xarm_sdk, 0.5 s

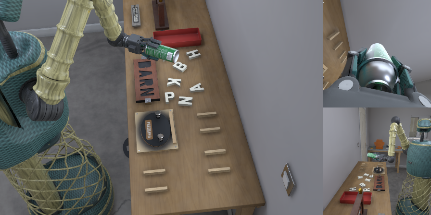R 647 -167 322, 52 -85 0, 1 0 100, 64. Camera 7 -1323 1470, 31 56 -77, 85 -53 -4
arm.set_servo_cartesian([646.6, -167.3, 322.2, 90.2, 0.4, 31.3])
arm.set_gripper_position(488)

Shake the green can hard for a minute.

arm.set_servo_cartesian([686.2, -233.6, 320.7, 90.1, 0.4, 31.0])
arm.set_gripper_position(413)
